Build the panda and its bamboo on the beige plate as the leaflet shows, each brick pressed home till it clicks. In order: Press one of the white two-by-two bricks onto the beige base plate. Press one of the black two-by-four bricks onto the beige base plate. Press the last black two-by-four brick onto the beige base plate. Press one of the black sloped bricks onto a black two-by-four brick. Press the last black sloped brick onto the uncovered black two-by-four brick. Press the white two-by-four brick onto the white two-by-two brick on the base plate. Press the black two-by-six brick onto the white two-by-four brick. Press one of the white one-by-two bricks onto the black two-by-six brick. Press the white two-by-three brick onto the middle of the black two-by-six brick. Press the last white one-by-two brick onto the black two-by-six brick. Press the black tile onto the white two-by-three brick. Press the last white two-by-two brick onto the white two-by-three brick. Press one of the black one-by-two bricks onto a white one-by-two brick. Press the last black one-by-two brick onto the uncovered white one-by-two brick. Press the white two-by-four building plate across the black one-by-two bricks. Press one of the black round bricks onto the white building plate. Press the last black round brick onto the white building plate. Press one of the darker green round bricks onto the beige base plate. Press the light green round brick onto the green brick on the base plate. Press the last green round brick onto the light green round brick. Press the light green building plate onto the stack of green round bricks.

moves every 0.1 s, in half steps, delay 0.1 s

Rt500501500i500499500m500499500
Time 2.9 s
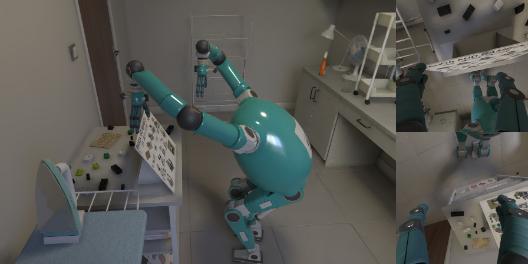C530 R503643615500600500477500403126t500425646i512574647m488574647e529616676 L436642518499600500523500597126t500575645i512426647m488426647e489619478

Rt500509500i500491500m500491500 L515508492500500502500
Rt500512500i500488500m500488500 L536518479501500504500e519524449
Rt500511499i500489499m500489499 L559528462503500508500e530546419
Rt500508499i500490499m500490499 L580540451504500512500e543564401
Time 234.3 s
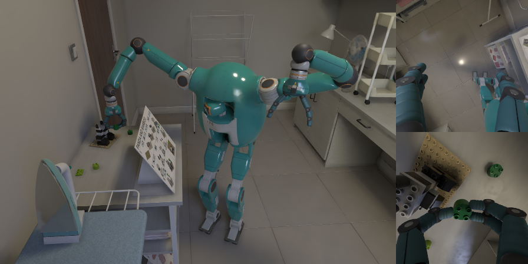C530 R374697613499600500592501538024t500478628i512519631m488519631e417584645 L584622483490597480411500546126t500575645i512426647m488426647e650597526

R444498564501536498500
R420526540501534498500
R411550522501530498500
R414562512502522501500
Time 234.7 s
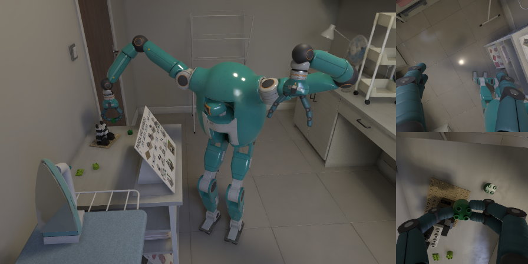C530 R364697625500600499599500516024t500478628i512519631m488519631e415589646 L584622483490597480411500546126t500575645i512426647m488426647e650597526

R422566509502512501500
R439560506499506502500
R465550504499502502500
R483532501
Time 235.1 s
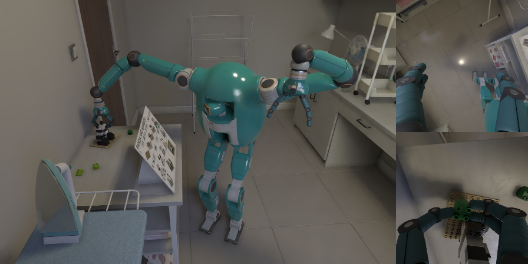C530 R347711628501600499600499504024t500478628i512519631m488519631e405613646 L583622483490597480411500546126t500575645i512426647m488426647e650597526

R494516500
R496506499
hold
hold
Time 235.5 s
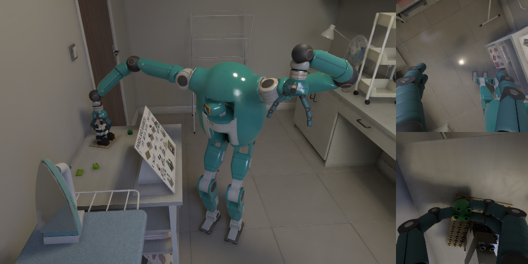C530 R345715628500600500600500504024t500478628i512519631m488519631e404615646 L584622483490597480411500546126t500575645i512426647m488426647e650597526

Rt500511496m500488494
hold
hold
hold
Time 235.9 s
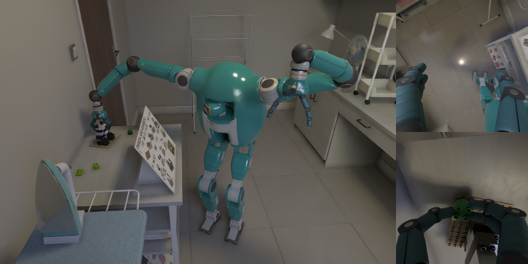C530 R345715628500600500600500504024t500478629i512519631m488519631e404615646 L584622483490597480411500546126t500575645i512426647m488426647e650597526

hold
R502504501501498496500
R502510501500496494500
R500510500
R500508500
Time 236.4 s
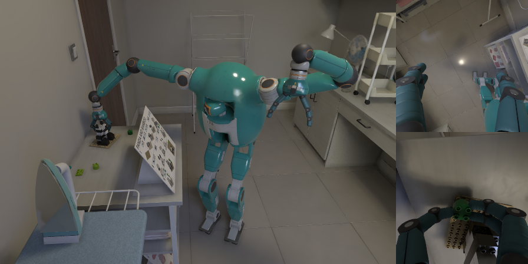C530 R345716628503600500600497506024t500478629i512519631m488519631e404618646 L584622483490597480411500546126t500575645i512426647m488426647e650597526

R500508500
R500510500
R499512502
R500516500
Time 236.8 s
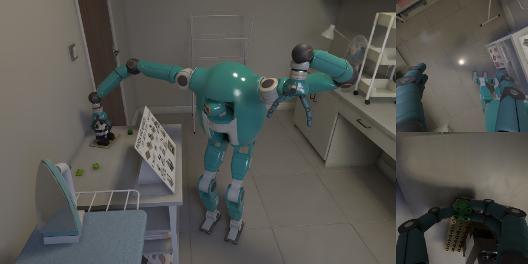C530 R345718628503600500600497506024t500478629i512519631m488519631e404619646 L584622483490597480411500546126t500575645i512426647m488426647e650597526

R500522500
R500528500
R500524500
Rt500511495m500488495
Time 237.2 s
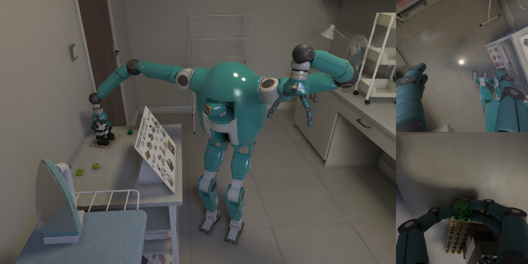C530 R345719628502600500600498506024t500479628i512520630m488520630e403620646 L584622483490597480411500546126t500575645i512426647m488426647e650597526

R500514500
R502506501
R502504501
hold
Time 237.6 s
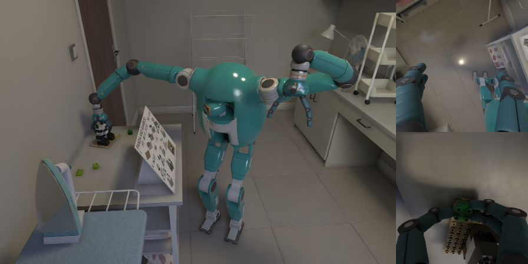C530 R345719628503600500600498506024t500479628i512519631m488520631e403620646 L584622483490597480411500546126t500575645i512426647m488426647e650597526

hold
R500504500t500508496i500491496m500491496
R500502500t500503499i500497499m500497499
Rt500499500i500501500m500501500
Rt500498500i500502500m500502500
R500500500t500496501i500504500m500504500
R500492500t500495501i500504500m500504500
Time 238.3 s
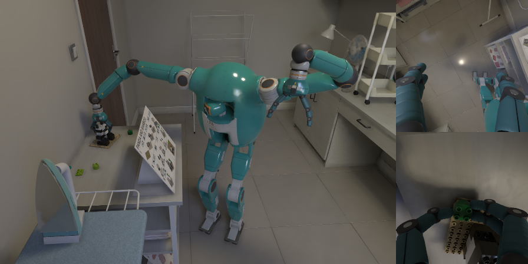C530 R345719628503600500600497506027t500477628i512521631m488521631e403620646 L584622483490597480411500546126t500575645i512426647m488426647e650597526

R500468500t500496500
R499442502t500499500i500503500m500503500
R499414502500496500500
R501396498500492500500
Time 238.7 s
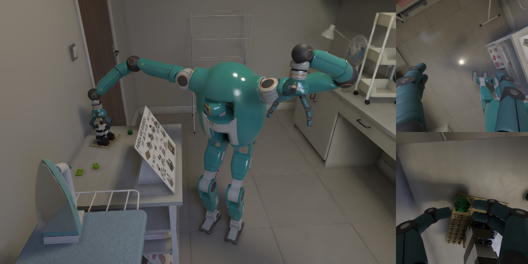C530 R345707628503600500600497507035t500473629i512525631m488525631e405611646 L584622483490597480411500546126t500575645i512426647m488426647e650597526

R503390484500490500500t500500501
R507396466500488500500
R512424435500484500500
R519458407500482500500
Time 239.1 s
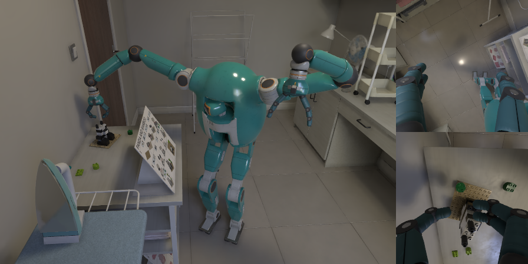C530 R347686621502600500599498516036t500473629i512526631m488526631e409599645 L584622483490597480411500546126t500575645i512426647m488426647e650597526

R521490393500482500500
R521508387498480499500
R523518388498480499500
R523522388499480502500
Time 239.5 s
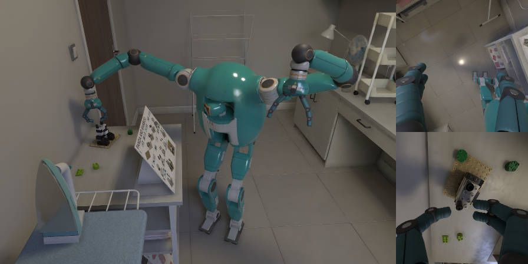C530 R351686600502600500596498529036t500473630i512526631m488526631e407605644 L584622483490597480411500546126t500575645i512426647m488426647e650597526

R523528388499480502500e472580457
R523534390499480502500
R522540392499480502500
R521544395499482502500
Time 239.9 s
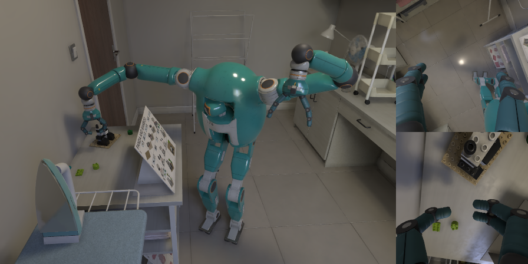C530 R355693576501600500591499542036t500473630i512526631m488526631e401622636 L584622483490597480411500546126t500575645i512426647m488426647e650597526

R521548395499482502500
R520548397499484502500
R521550400499486502500
R520550410499488502500
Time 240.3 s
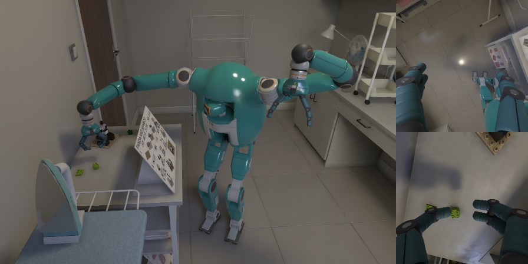C530 R360703554501600500585499553036t500473630i512526631m488526631e399636618 L584622483490597480411500546126t500575645i512426647m488426647e650597526

R514544437
R507536464
R503524484
R502512494500498500500
